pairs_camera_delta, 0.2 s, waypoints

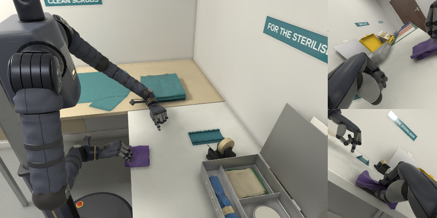R -162 211 1000, 69 51 51, 69 -67 -28, 1, tips 15 35 126, 22 51 126, 4 50 127, -13 48 122, -28 50 110. L -24 100 1133, 25 97 0, -33 9 94, 0, tips 22 -44 80, 18 -48 125, 6 -44 74, -10 -40 66, -22 -39 60. Base. Camera 1611, -1 -83 -56

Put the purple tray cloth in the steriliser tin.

R: position x=+2 y=-5 z=-2 rotation rx=-0.3 ry=-1.0 rz=+1.5 grip=-1 thumb thumb_x=+1 thumb_y=+15 thumb_z=-4 index index_x=-1 index_y=-6 index_z=-3 middle middle_x=+0 middle_y=-5 middle_z=-3 ring ring_x=+0 ring_y=+0 ring_z=+0 little little_x=+0 little_y=+1 little_z=+0 | L: position x=+0 y=+0 z=+0 thumb thumb_x=+0 thumb_y=+0 thumb_z=+0 index index_x=+0 index_y=+0 index_z=+0 middle middle_x=+0 middle_y=+0 middle_z=+0 ring ring_x=+0 ring_y=+0 ring_z=+0 little little_x=+0 little_y=+0 little_z=+0 | base forward=+0 left=+0 turn_left=+0.0
